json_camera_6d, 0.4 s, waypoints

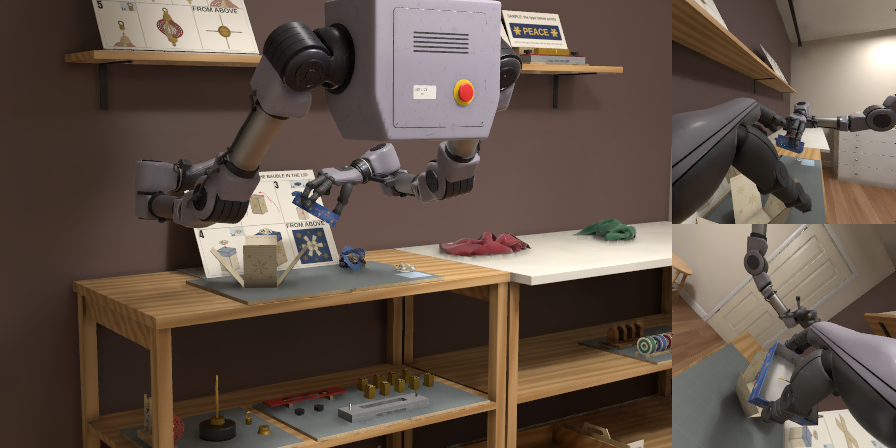R -37 -34 2411, -50 86 -2, -64 -39 -66, 84, tips 14 0 125, 25 100 126, 5 98 126, -12 43 55, -28 40 51. L -213 -80 2253, 83 53 18, -27 66 -70, 96, tips 15 12 123, 26 -104 125, 5 -106 126, -16 -106 122, -40 -102 103. Base. Camera 443, 0 -99 -12
{"right": {"position": [-0.037, -0.034, 2.411], "rotation": [0.576, 0.323, -0.751, -0.643, -0.389, -0.660], "gripper": 0.084, "thumb": [0.014, 0.000, 0.125], "index": [0.025, 0.100, 0.126], "middle": [0.005, 0.098, 0.126], "ring": [-0.012, 0.043, 0.055], "little": [-0.028, 0.040, 0.051]}, "left": {"position": [-0.213, -0.080, 2.253], "rotation": [0.489, -0.528, -0.695, -0.274, 0.663, -0.696], "gripper": 0.096, "thumb": [0.015, 0.012, 0.123], "index": [0.026, -0.104, 0.125], "middle": [0.005, -0.106, 0.126], "ring": [-0.016, -0.106, 0.122], "little": [-0.040, -0.102, 0.103]}, "base": [0.000, 0.000, 0.000]}

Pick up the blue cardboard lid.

{"right": {"position": [-0.107, -0.081, 2.361], "rotation": [0.453, 0.436, -0.778, -0.389, -0.688, -0.612], "gripper": 0.069, "thumb": [0.016, 0.021, 0.126], "index": [0.025, 0.091, 0.128], "middle": [0.005, 0.087, 0.125], "ring": [-0.012, 0.043, 0.055], "little": [-0.027, 0.040, 0.051]}, "left": {"position": [-0.220, -0.110, 2.281], "rotation": [0.319, -0.763, -0.562, -0.026, 0.585, -0.810], "gripper": 0.096, "thumb": [0.015, 0.012, 0.123], "index": [0.026, -0.106, 0.125], "middle": [0.005, -0.106, 0.126], "ring": [-0.016, -0.106, 0.122], "little": [-0.040, -0.102, 0.103]}, "base": [0.000, 0.000, 0.000]}
